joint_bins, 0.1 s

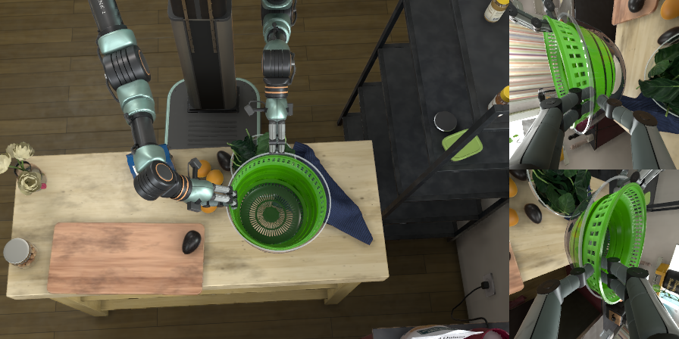R joints 63 -20 38 31 -89 -73, 654 126 1234, -1 68 -74, -5 74 68, 0, tips 0 -8 144, 12 8 146, -12 8 147. L joints -11 2 138 0 -68 3, 511 246 1202, 86 1 -52, -52 -1 -86, 2, tips 0 12 143, 12 -7 146, -12 -7 146. Torso joints 930. Camera 1072 193 2655, -33 0 -94, -1 100 0

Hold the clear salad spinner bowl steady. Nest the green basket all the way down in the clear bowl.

127 128 130 128 127 128 0 128 128 128 128 130 128 128 130 128 128 128 128 128 128 128 0 128 128 128 128 128 128 128 128 128 128
